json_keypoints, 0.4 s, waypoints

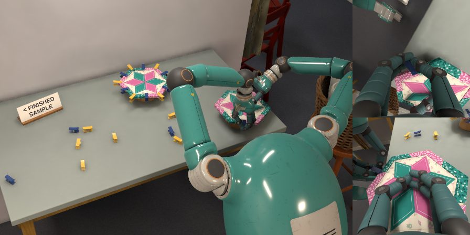R 486 -167 886, -6 82 -57, 99 -1 -12, 0, tips 0 -6 144, 12 4 146, -12 1 143. L 380 -106 869, -7 -9 -99, 88 46 -10, 0, tips 0 6 145, 12 -3 146, -12 -12 148. Base. Camera -745 829 2182, 65 -36 -67, -45 -89 5
{"right": {"points": [494.0, -265.2, 954.1, 476.4, -166.5, 887.3, 496.2, -166.7, 884.8], "thumb": [0.0, -6.5, 144.2], "index": [11.5, 4.2, 145.8], "middle": [-11.5, 1.4, 142.6]}, "left": {"points": [388.3, -95.8, 988.6, 388.5, -101.8, 868.4, 370.9, -111.0, 870.4], "thumb": [0.0, 5.6, 144.9], "index": [11.5, -3.2, 145.9], "middle": [-11.5, -12.0, 148.3]}, "base": [0.0, 0.0, 0.000]}

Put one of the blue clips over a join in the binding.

{"right": {"points": [492.9, -265.0, 943.5, 474.0, -166.9, 876.2, 493.8, -167.0, 873.5], "thumb": [0.0, -5.2, 144.0], "index": [11.5, 4.6, 146.1], "middle": [-11.5, 5.8, 145.8]}, "left": {"points": [398.3, -100.9, 989.6, 400.2, -107.2, 869.4, 382.8, -116.9, 871.3], "thumb": [0.0, 1.6, 143.9], "index": [11.5, 0.7, 143.9], "middle": [-11.5, 3.0, 142.3]}, "base": [0.3, 0.0, 0.000]}
